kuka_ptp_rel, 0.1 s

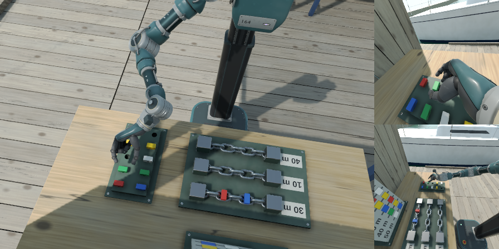R joints 24 45 -30 95 -3 -74 134, 633 -380 85, 73 4 -68, 5 -100 0, 29, tips 15 16 124, 15 77 125, 7 44 74, -10 40 66, -21 39 60. Torso joints 763. Base. Camera 1002 -150 986, -52 -3 -85, -14 99 5

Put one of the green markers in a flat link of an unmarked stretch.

PTP_REL {A1 0.33, A2 -0.68, A3 -0.17, A4 -1.46, A5 -0.25, A6 -0.33, A7 -0.13}
GRIP(29.0)
